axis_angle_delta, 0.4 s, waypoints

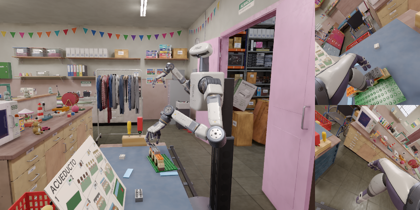R 339 -477 451, 0 0 -100, 100 0 0, 96, tips 15 -12 123, 21 106 124, 4 106 125, -13 107 122, -28 104 102. L 435 233 126, 1 -1 -100, -97 -22 -1, 35, tips 15 -22 125, 24 -72 125, 7 -71 125, -10 -40 60, -22 -40 54. Base. Camera 491 1399 522, -7 -99 -13, -100 7 0

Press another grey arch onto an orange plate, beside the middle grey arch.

right position: 0.0 0.0 0.0
left position: -0.1 -0.2 0.0; rotation: 0.25 0.97 0.00 0.7; gripper: 0.4; thumb: 0.2 -2.4 -0.4; index: -0.2 1.6 -0.2; middle: -0.1 1.5 -0.2; ring: 0.0 0.0 0.3; little: 0.1 0.1 0.4
base: 0.0 0.0 0.0
